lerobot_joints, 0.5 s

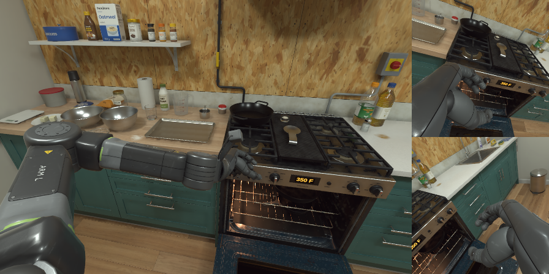R joints 100 70 -107 128 25 -56 149, 509 -235 782, 58 58 -57, 71 -71 0, 39, tips 14 20 124, 23 74 125, 7 74 125, -10 40 66, -21 39 60. L joints 97 69 -105 128 24 -57 148, 510 231 782, 58 -58 -57, -71 -71 0, 39, tips 15 -20 125, 24 -74 126, 6 -74 125, -10 -40 66, -21 -39 59. Torso joints 371. Base. Head 38 29. Camera 64 56 1150, 68 54 -49, 62 -78 0
{"right_j1.pos": 99.6, "right_j2.pos": 69.6, "right_j3.pos": -107.3, "right_j4.pos": 128.3, "right_j5.pos": 24.5, "right_j6.pos": -55.9, "right_j7.pos": 148.8, "right_grip.pos": 41, "right_thumb_x.pos": 14.4, "right_thumb_y.pos": 19.5, "right_thumb_z.pos": 124.2, "right_index_x.pos": 23.2, "right_index_y.pos": 73.6, "right_index_z.pos": 125.2, "right_middle_x.pos": 6.6, "right_middle_y.pos": 73.7, "right_middle_z.pos": 124.9, "right_ring_x.pos": -9.8, "right_ring_y.pos": 40.2, "right_ring_z.pos": 66.0, "right_little_x.pos": -21.1, "right_little_y.pos": 38.8, "right_little_z.pos": 59.9, "left_j1.pos": 97.3, "left_j2.pos": 69.0, "left_j3.pos": -104.7, "left_j4.pos": 128.2, "left_j5.pos": 24.3, "left_j6.pos": -56.9, "left_j7.pos": 148.5, "left_grip.pos": 40, "left_thumb_x.pos": 14.6, "left_thumb_y.pos": -20.2, "left_thumb_z.pos": 124.5, "left_index_x.pos": 23.8, "left_index_y.pos": -74.2, "left_index_z.pos": 125.7, "left_middle_x.pos": 6.3, "left_middle_y.pos": -73.5, "left_middle_z.pos": 125.1, "left_ring_x.pos": -9.7, "left_ring_y.pos": -40.5, "left_ring_z.pos": 65.9, "left_little_x.pos": -21.1, "left_little_y.pos": -39.4, "left_little_z.pos": 59.5, "t1.pos": 371.4, "forward.pos": 0.0, "left.pos": 0.0, "turn_left.pos": 0.0, "pan.pos": 38.4, "tilt.pos": 29.1}

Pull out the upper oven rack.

{"right_j1.pos": 99.5, "right_j2.pos": 69.2, "right_j3.pos": -107.3, "right_j4.pos": 127.5, "right_j5.pos": 24.7, "right_j6.pos": -55.5, "right_j7.pos": 148.8, "right_grip.pos": 41, "right_thumb_x.pos": 14.5, "right_thumb_y.pos": 19.6, "right_thumb_z.pos": 124.2, "right_index_x.pos": 23.2, "right_index_y.pos": 73.7, "right_index_z.pos": 125.2, "right_middle_x.pos": 6.6, "right_middle_y.pos": 73.9, "right_middle_z.pos": 125.0, "right_ring_x.pos": -9.8, "right_ring_y.pos": 40.3, "right_ring_z.pos": 65.6, "right_little_x.pos": -20.9, "right_little_y.pos": 38.7, "right_little_z.pos": 60.0, "left_j1.pos": 97.2, "left_j2.pos": 68.5, "left_j3.pos": -104.8, "left_j4.pos": 127.5, "left_j5.pos": 24.5, "left_j6.pos": -56.7, "left_j7.pos": 148.4, "left_grip.pos": 40, "left_thumb_x.pos": 14.8, "left_thumb_y.pos": -20.3, "left_thumb_z.pos": 124.5, "left_index_x.pos": 23.7, "left_index_y.pos": -74.7, "left_index_z.pos": 125.2, "left_middle_x.pos": 6.3, "left_middle_y.pos": -74.0, "left_middle_z.pos": 124.6, "left_ring_x.pos": -9.7, "left_ring_y.pos": -40.4, "left_ring_z.pos": 65.3, "left_little_x.pos": -21.7, "left_little_y.pos": -39.5, "left_little_z.pos": 59.0, "t1.pos": 371.4, "forward.pos": 64.0, "left.pos": -13.6, "turn_left.pos": -8.3, "pan.pos": 38.2, "tilt.pos": 29.2}
